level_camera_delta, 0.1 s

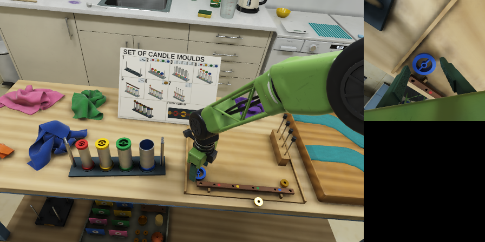R 115 727 522, 0 100 0, 58 0 82, 72. Base. Camera 760, 5 68 73, 100 -8 0

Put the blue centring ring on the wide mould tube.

R500511500
